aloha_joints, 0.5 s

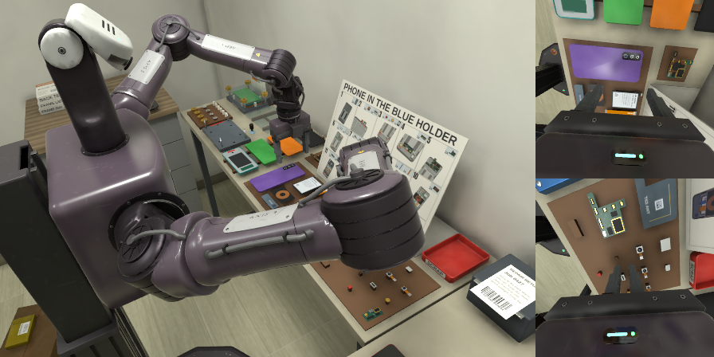R joints 119 41 -128 108 -66 15 75, 471 -206 46, 1 0 -100, 98 -21 1, 14. L joints 124 34 -131 94 -68 27 55, 527 222 97, -1 0 -100, 100 0 -1, 81. Torso joints 676. Base. Camera 75 -651 723, 31 75 -58, 88 -45 -11
[2.173, 0.594, -2.290, 1.638, -1.186, 0.465, 0.954, 0.74, 2.080, 0.710, -2.226, 1.879, -1.160, 0.260, 1.308, 0.13, 0.676, 0.000, 0.000, 0.000]

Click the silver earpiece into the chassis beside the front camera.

[2.173, 0.593, -2.290, 1.638, -1.187, 0.465, 0.954, 0.74, 2.069, 0.810, -2.215, 1.910, -1.209, 0.220, 1.034, 0.13, 0.676, 0.000, 0.000, 0.000]
